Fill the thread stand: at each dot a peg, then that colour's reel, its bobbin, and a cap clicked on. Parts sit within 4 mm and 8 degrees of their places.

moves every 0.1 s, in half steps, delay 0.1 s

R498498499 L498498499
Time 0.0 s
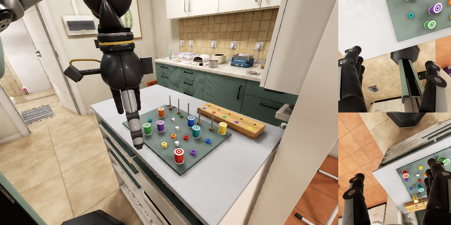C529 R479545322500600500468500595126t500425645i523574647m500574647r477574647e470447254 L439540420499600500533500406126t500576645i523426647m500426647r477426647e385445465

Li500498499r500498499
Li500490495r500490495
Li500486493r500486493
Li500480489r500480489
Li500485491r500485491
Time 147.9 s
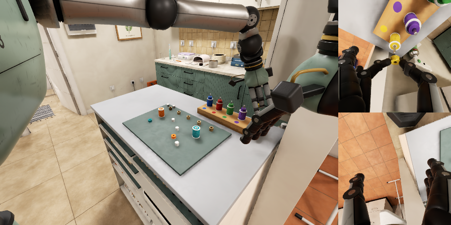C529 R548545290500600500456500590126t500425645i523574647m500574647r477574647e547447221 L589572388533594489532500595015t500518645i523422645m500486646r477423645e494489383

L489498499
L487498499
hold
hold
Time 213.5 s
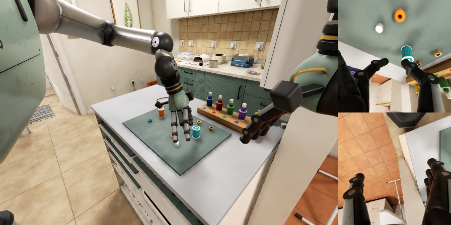C529 R548545290500600500456500590126t500425645i523574647m500574647r477574647e547447221 L516585373532594488532501595026t500523645i523397629m500479647r477398629e436502426

L440538472
L463534484
L483526490
L493516496
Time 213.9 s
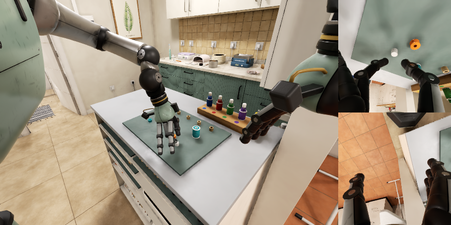C529 R548545290500600500456500590126t500425645i523574647m500574647r477574647e547447221 L502594367532594489532501595026t500523645i523397629m500479647r477398629e429506427

hold
hold
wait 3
L503498499
hold
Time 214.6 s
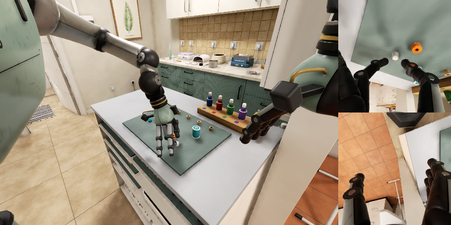C529 R548545290500600500456500590126t500425645i523574647m500574647r477574647e547447221 L502595367532594488532501595026t500523645i523397629m500479647r477398629e428507427

hold
L499500497
L498508499e504498500
L498516499t500499500m500502500
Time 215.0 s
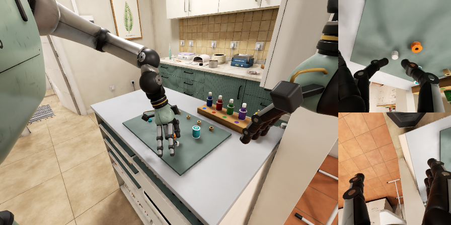C529 R548545290500600500456500590126t500425645i523574647m500574647r477574647e547447221 L502595367532594488532501595026t500523645i523397629m500479647r477398629e428507426

L500518500t500496500m500505500
L498518499m500505500
L498510499t500496500m500505500
L499502497t500496500m500505500
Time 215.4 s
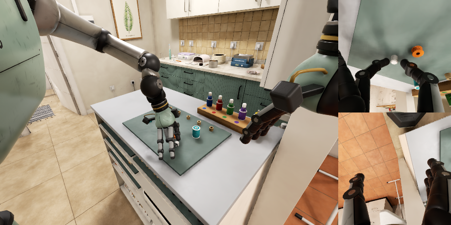C529 R548545290500600500456500590126t500425645i523574647m500574647r477574647e547447221 L502599367532594488532501595020t500521645i523397629m500483647r477398629e429508426

L499500497t500496500m500505500
Lt500496501m500506500
Lt500499500m500503499
Lt500496498i500502502m500508496r500502502
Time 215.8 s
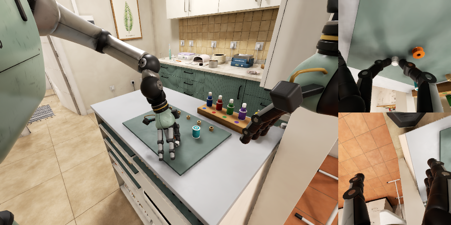C529 R548545290500600500456500590126t500425645i523574647m500574647r477574647e547447221 L503600367532594488532501595013t500518645i523397629m500487647r477398629e429509426

L498498499t500493497i500505505m500512494r500505504
L498486499t500492496i500508506m500513494r500506505
L500470500t500495498i500507506m500507497r500506505
L509454500t500497499i500506505m500504499r500506505
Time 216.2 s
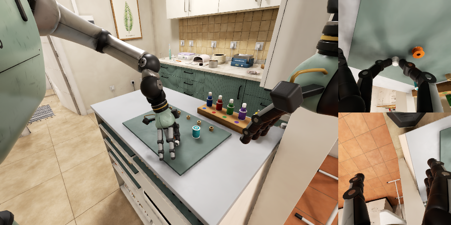C529 R548545290500600500456500590126t500425645i523574647m500574647r477574647e547447221 L503599367532594488532501595011t500517645i523402633m500488646r477401632e429508426

L523442504i500507505r500507505
L551446511i500502501m500505498r500507505
L579456520i500499499
L590468524i500500499r500504502
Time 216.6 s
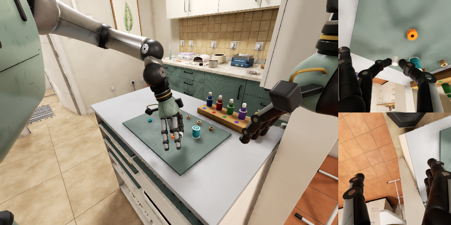C529 R548545290500600500456500590126t500425645i523574647m500574647r477574647e547447221 L506589368533594488532501595012t500517644i523409638m500487647r477408637e433504427

L595472524i500503502r500502501e565484487
L593476523e565484484
L595476524500500500500i500503502e565488479
L593478523e565490475
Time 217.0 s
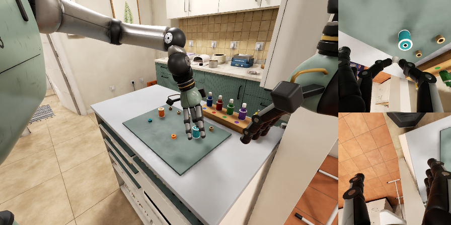C529 R548545290500600500456500590126t500425645i523574647m500574647r477574647e547447221 L527583373532594488532501595012t500517645i523410638m500487646r477413640e447501423

L595478524e568488470
L595478524e568486465
L595478524e568484461
L592478525498500499500e571482456
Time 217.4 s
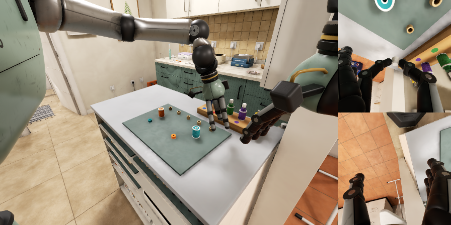C529 R548545290500600500456500590126t500425645i523574647m500574647r477574647e547447221 L550578379532594488532502595012t500517645i523412640m500487646r477412640e461498417

L592478525
L592480525i500501500m500506498r500501500
L592482525
L582486522t500496498i500502501m500507497r500502501
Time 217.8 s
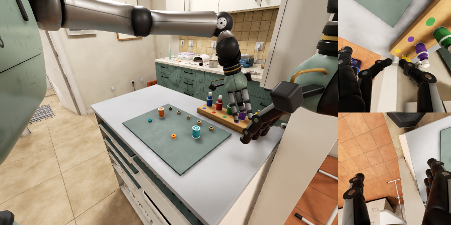C529 R548545290500600500456500590126t500425645i523574647m500574647r477574647e547447221 L569575383532594486532503595012t500517645i523412640m500487646r477412640e477494406

L566492517t500495498i500503502m500508497r500503502
L546500512t500494498i500505503m500509496r500504503e565488403
L529500510t500495499i500506503m500508497r500505503e551494411
L512496507t500496499m500507498r500505502e529498445
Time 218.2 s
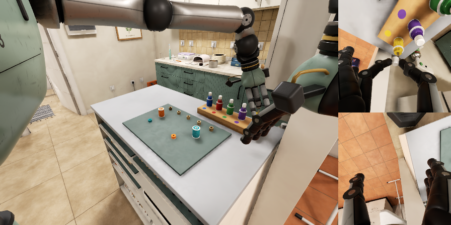C529 R548545290500600500456500590126t500425645i523574647m500574647r477574647e547447221 L586573387531594486532503595012t500517644i523415641m500488646r477415641e492490386

Lt500498499i500499500m500504498r500501500e511502476
Li500496498r500496498
Li500495497m500505498r500494497
Lt500497499i500496498r500495497
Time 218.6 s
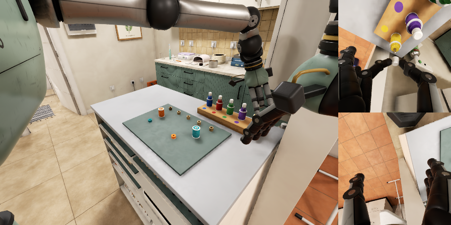C529 R548545290500600500456500590126t500425645i523574647m500574647r477574647e547447221 L589573388532594487532503595012t500517644i523417643m500487646r477418643e495489380

hold
L493504496i500497499r500498499
L490514494502500501500
L490520494502500504500
